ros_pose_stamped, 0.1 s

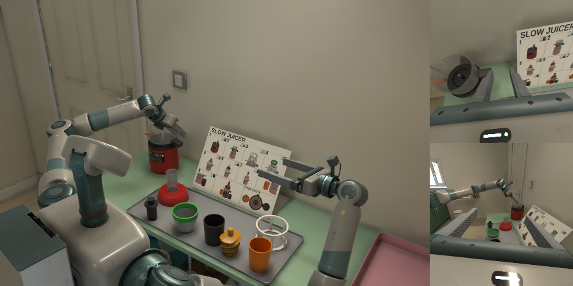R 616 -133 406, -3 100 -7, 99 2 -14, 128. L 764 492 267, 69 5 -72, 10 -99 2, 42. Camera -309 -742 1057, 65 61 -46, 69 -73 1
right_pose: {position: {x: 0.6162, y: -0.1332, z: 0.4056}, orientation: {x: -0.545, y: -0.489, z: -0.438, w: 0.522}}
right_gripper: {position: 0.1280}
left_pose: {position: {x: 0.7639, y: 0.4918, z: 0.2668}, orientation: {x: -0.926, y: -0.050, z: -0.373, w: 0.008}}
left_gripper: {position: 0.0420}

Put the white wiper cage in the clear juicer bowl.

right_pose: {position: {x: 0.6161, y: -0.1334, z: 0.4058}, orientation: {x: -0.545, y: -0.489, z: -0.439, w: 0.522}}
left_pose: {position: {x: 0.7584, y: 0.4225, z: 0.2561}, orientation: {x: -0.926, y: -0.021, z: -0.377, w: -0.003}}
left_gripper: {position: 0.0564}
